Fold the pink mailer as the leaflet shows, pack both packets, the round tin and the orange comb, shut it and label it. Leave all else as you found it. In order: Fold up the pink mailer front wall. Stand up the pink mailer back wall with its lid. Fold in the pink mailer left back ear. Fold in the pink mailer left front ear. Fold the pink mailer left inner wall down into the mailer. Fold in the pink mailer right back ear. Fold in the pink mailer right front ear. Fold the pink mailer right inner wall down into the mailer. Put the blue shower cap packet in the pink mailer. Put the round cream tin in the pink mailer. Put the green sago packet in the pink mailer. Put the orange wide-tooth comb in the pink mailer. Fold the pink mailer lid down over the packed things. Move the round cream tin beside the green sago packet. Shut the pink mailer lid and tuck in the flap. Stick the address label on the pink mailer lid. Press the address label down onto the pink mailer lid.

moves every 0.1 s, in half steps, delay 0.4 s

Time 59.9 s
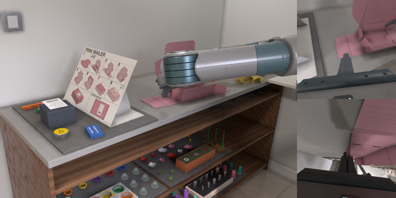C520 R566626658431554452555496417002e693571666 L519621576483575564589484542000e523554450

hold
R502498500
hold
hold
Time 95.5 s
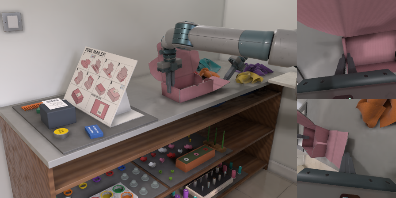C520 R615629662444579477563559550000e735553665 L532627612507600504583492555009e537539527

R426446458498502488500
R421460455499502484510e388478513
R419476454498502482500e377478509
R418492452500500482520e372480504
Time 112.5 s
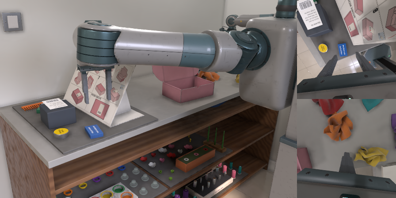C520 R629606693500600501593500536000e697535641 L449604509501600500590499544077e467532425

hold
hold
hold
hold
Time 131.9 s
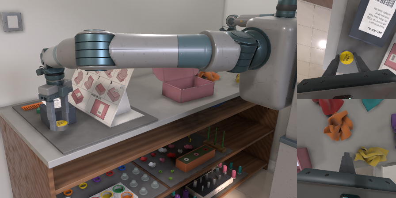C520 R629606693500600500593500536000e697534641 L414624500500600500545500589057e464537433

L504498501
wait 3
L519458512
L536420525
L556388541
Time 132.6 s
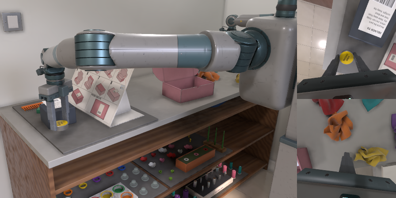C520 R629606693500600500593500536000e697534641 L414624500500600500545500589057e464537433

L567380547
L574382552e501460512
L579386553
L581390555
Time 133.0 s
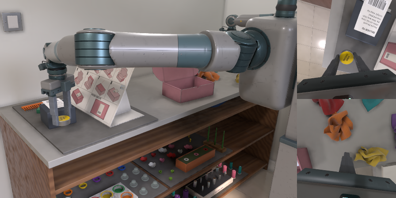C520 R629606693500600500593499536000e697534641 L417617502500600500545500589057e464536432

L585392556
L588396557
L590400559
L592402558e497446546
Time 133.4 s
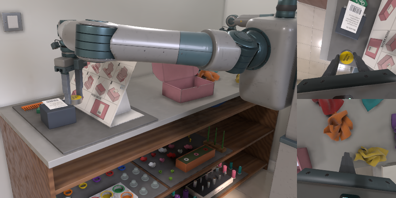C520 R629606693500600500593500536000e697534641 L429599511500600500545500589057e465530433

L594406560e499442551
L599410563500504498500e500440557
L601416565500510498500e501442563
L605424570502520500500e503442571
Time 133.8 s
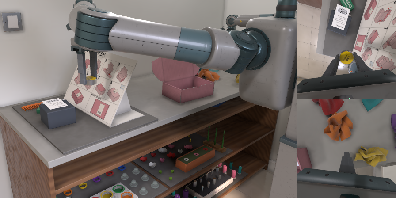C520 R629606693500600500593500536000e697535641 L443583520499600500545500589057e464524437

L607430572502526500500e505442574
L609440573500532500500e507444582
L612446577500532498500e511444590
L615458580500532498500e512448598
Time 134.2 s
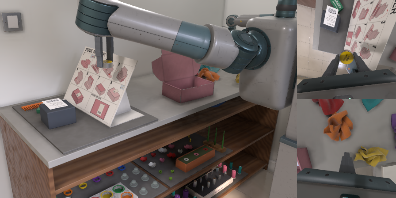C520 R629606693500600500593500536000e697534641 L458568531500600500548500588057e464515445

L616468584500532498500e516454603
L614480586502532498500e519460608
L615492588502534500500e521466612
L613502589502534500500e524472615
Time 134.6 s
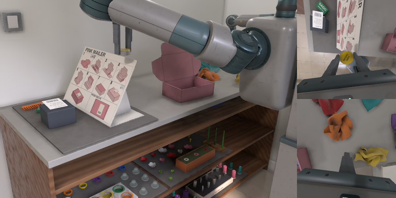C520 R629606693500600500593500536000e697534641 L475559543499600500562500579057e465505457

L611512591502532500500e527478621
L609520592500524498500e532484624
L605526592500516498500e537490625
L603534593e540496624
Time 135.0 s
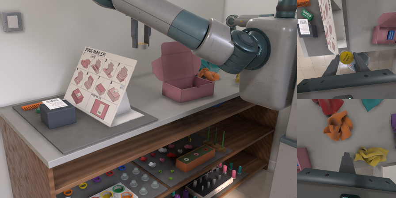C520 R629606693500600500593500536000e697535641 L494556557500600500575500566057e468498474

L599540594e546500623
L599546594e550506622
L595550592e554512620
L593554593e558520619
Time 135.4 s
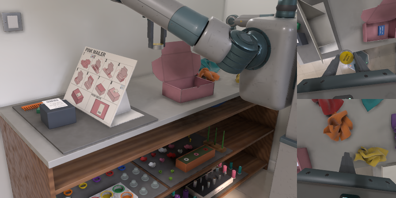C520 R630606693500600500593500536000e697534641 L511559572500600499583501556057e474494493

L591558593e561526616
L589562592
L587564592
L585566593
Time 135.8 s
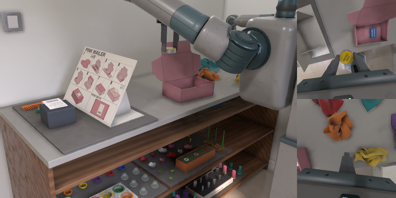C520 R630606693500600500593500536000e697534641 L527567588500600499583501555057e482494513

L583568593
L582572591e582552599
L580574589e585556594
L578576590e588562590
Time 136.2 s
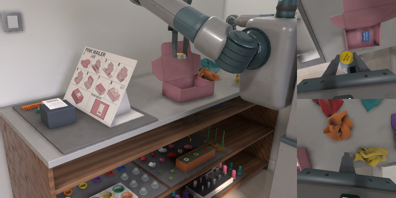C520 R630606693500600500593500536000e697534641 L541577603500600499583501555057e492498531

L574580589e591568585
L569588584
L561596575
L542608553
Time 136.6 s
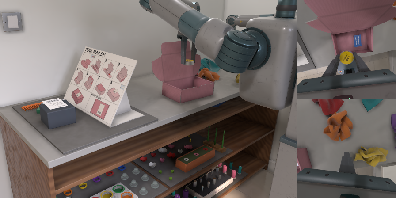C520 R630606693500600500593500536000e697534641 L555589618500600499583501555057e505506547

L520618528
L506624507
L498620500
L499600496
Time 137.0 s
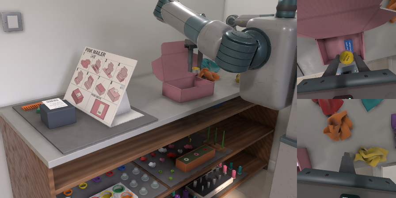C520 R630607693500600500593500536000e697534641 L566603632500600499583500555057e519517560

L499574496
L501544496
L499520496502500500510
hold
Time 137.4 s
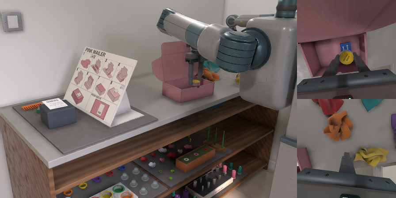C520 R629606693500600500593500536000e697534641 L568623634500600499583500555057e523530565

hold
hold
hold
hold
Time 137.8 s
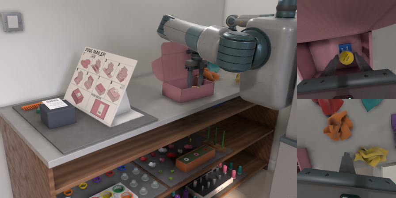C520 R630606693500600500593500536000e697534641 L568631634500600500583500555067e524537566

hold
hold
L499496496
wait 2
L499464496
L499430496e504458499
L499400496
L497392495
L484388481
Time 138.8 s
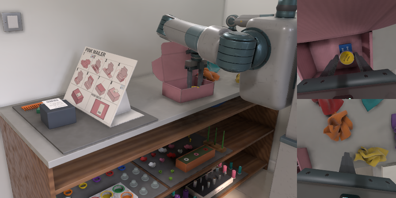C520 R630606693500600500593500536000e697534641 L567631634500600500583500555067e523537565

L466394462
L440414437
L421444414
L409468398500500500500e400458425
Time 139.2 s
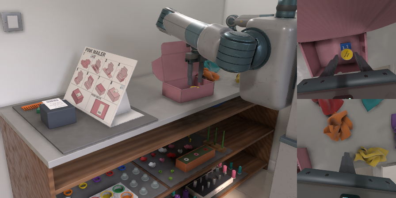C520 R630606693500600500593500536000e697534641 L567618634500600500583500555067e522528564

L404484393500500502500
L402494392505496505500
L400500392508494507500
L400504394512492510500
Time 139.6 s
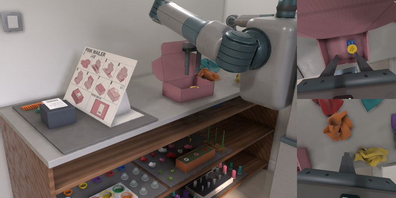C520 R630607693500600500593500536000e697534641 L560604626500600501583499555067e512518557

L400506394512492510500e417476397
L400508394515490511500e425478395
L400510394513490512500e426484389
L400514394510492508500e429496388
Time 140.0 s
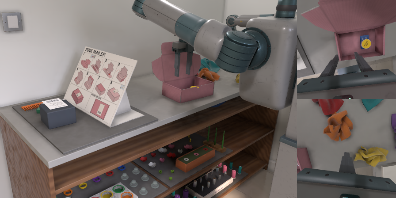C520 R630606693500600500593500536000e697534641 L544603610498600503582500557067e495512542

L407516399505496505500e437506393
L433514426
L464508456
hold
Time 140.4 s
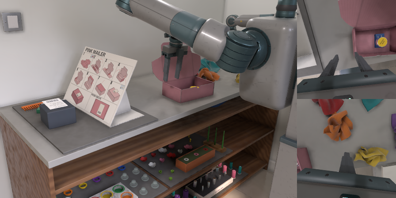C520 R629606693500600500593500536000e697534641 L528604594492599511580500561067e482508524

hold
L499498496
hold
R499490496 L497494496
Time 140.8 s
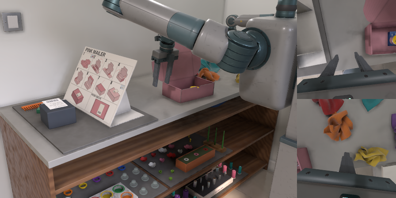C520 R629606693500600500593500536000e697534641 L515606581490598514579499562067e473508510

R499478496e495482503 L499480496e500484502
R499460496e495466503 L500462498e500466502
R500444498e493450504 L502446498e500450502
R501440496e493446504 L501442496e500446502
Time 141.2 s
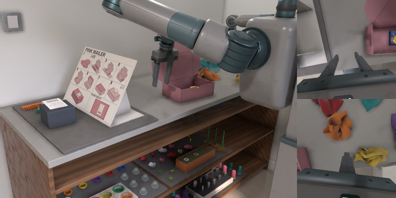C520 R630607693500600500593500536000e697534641 L515606581489599513579500562067e473508509

R501446496e493448504 L501448496e499450504
R499464496e491460504 L500464498
Re491478504 L500482498
hold
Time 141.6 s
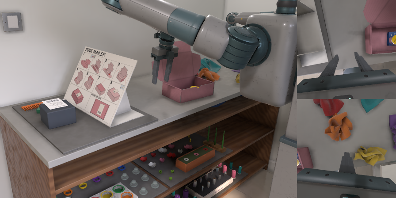C520 R629602693500600500593500536000e698530641 L515602581489599513579500562067e473504509

R500494498
hold
hold
hold
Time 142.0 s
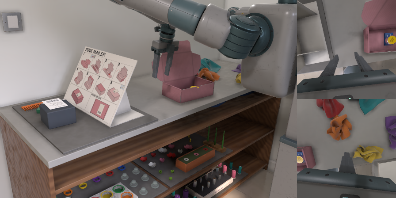C520 R630595693500600500593500536000e697523641 L515595580489599513579500562067e473497509

B500501499
B500507494
B500518486
B501530476
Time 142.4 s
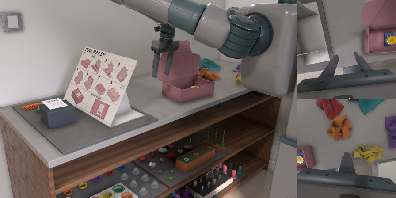C520 R630595693500600500593500536000e698523641 L515595580489599513579500562067e473497509

L494498491502500500500 B502540467
B502549459
B503557453
B503563448
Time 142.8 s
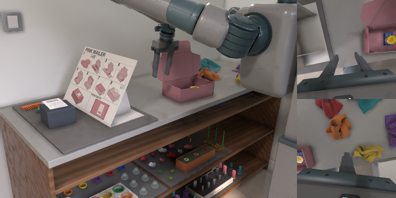C520 R632596692500600500594500534000e698523638 L515595581489599513580500560067e471497510

B504567445
B504569443
B505569442
B504567444
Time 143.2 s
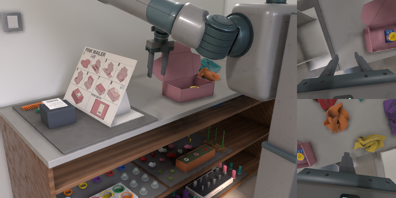C520 R637595678500600500597500524000e698523617 L509595581491598515586500551067e458497515

B504563447
B503558451
B503551457
B502542465
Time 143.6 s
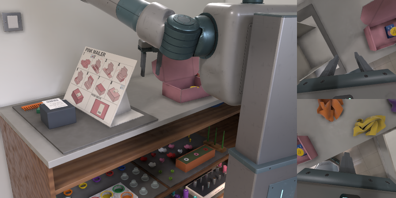C520 R644595657500600500600500507000e694523588 L501595583494598516593500536067e440497527

B501532473
B500522482
B500510491
hold
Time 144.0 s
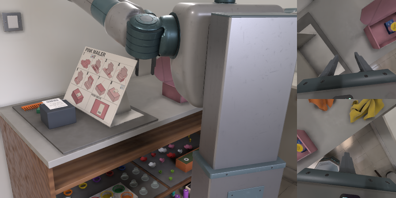C520 R647595639500600500600500493000e686523563 L495595586496598517597500522067e427497539

hold
hold
hold
hold
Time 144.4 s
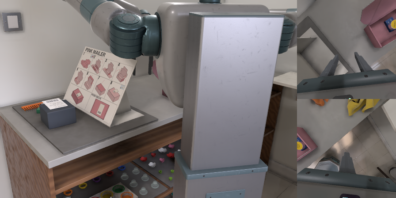C520 R647595631501600500599499487000e682523553 L492595587498598517599500517067e422497545

hold
hold
hold
L495452497
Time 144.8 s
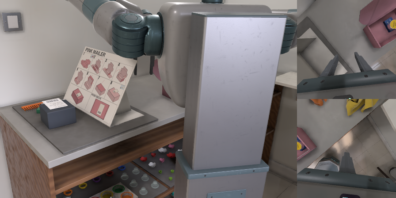C520 R649595632500600500599500487000e683523553 L494595587497598517599500517067e423497545

L487406497500496500500
L472368496500484498500e480434451
L457360491497470496500e476432442
L438366486495460495500e468438433
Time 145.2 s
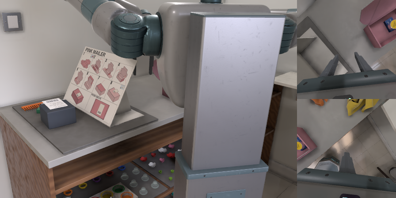C520 R648595631500600500599500487000e683523553 L493595587497598517599500517067e422497545

L421376482495454495500
L403392475495452495500
L387408469495452495505
L374432463495452495500e432494410
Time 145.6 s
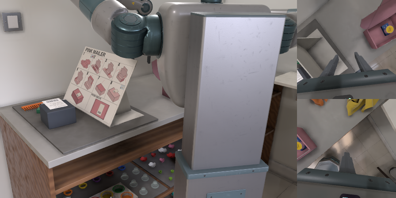C520 R648595631500600500599500487000e683523553 L490578587497599517597499523067e419488538

L367454459495454495504e430508408
L360480456495452497500e428522409
L358500454495452497504e431536412
L358520454495452497500e431548416
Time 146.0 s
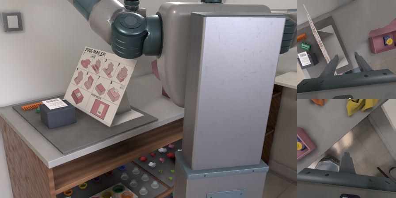C520 R648595631500600500599500487000e683523553 L476560584496599513588497548072e411481525

L360534456495452497504e436554419
L364550457495452497500e442562426
L369560460495452497504e448562429
L373568461495452495500e453568434
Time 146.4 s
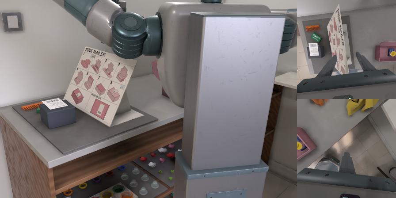C520 R648595631500600500599500487000e683523553 L455555578496599509572496569080e399484509

L376574463495454495504e455584440
L380580464495452497500
L382586465495452497500
L385590467495452497500
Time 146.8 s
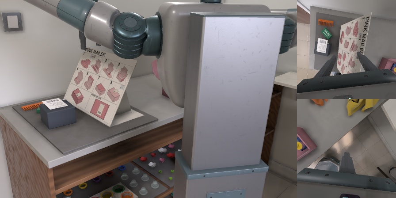C520 R648595631500600500599500487000e683523553 L433562572497600506551497586088e388493496

L389594468495456497500e478568455
L391598470498466498500e482568461
L394600471498478500500e486556462
L396604473
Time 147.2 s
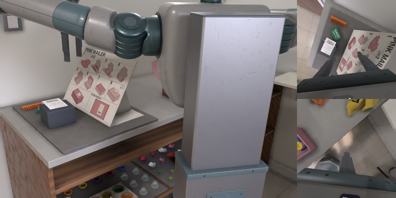C520 R648595631500600500599500487000e683523553 L413574566499600502527498596092e381506486

L401606476
L410612478
L421612482
L446584485
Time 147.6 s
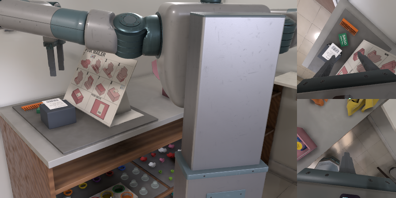C520 R648595631500600500599500487000e683523553 L395590562500600500506500600092e378517478

hold
hold
hold
R502498498 L502498498
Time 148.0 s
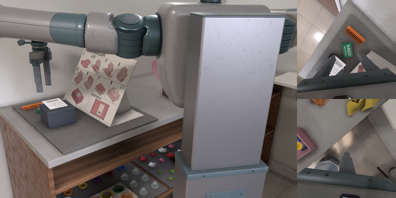C520 R648595631500600500599500487000e683523553 L380608559500600499505501600092e377524475

hold
hold
hold
L502498500
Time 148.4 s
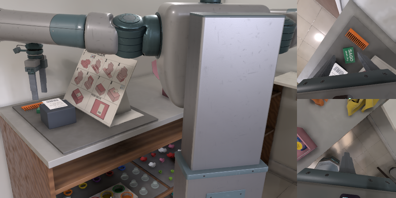C520 R648595631500600500599500487000e683523553 L376614558500600500505500600092e377525475

hold
hold
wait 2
L505522503502500500497
L506546509502500500496
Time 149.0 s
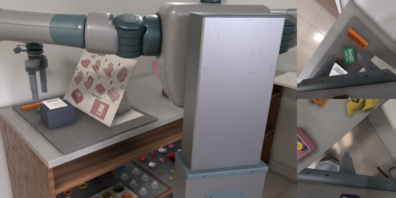C520 R648595631500600500599500487000e683523553 L377614558500600500505500600092e377525475

L508566511
L506572511500500500497
L506574507
L503572504500500500497
L502552500
